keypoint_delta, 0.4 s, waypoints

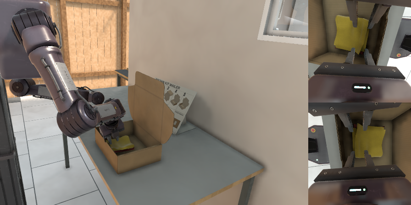R -175 586 995, 0 91 40, 83 -23 52, 29. L -218 584 1066, 27 96 -1, -83 23 -52, 29. Base. Camera 1461, 2 34 94, 100 -6 0

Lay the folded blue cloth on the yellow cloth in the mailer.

R491454488523498515520487513 L483455496526496514523485513
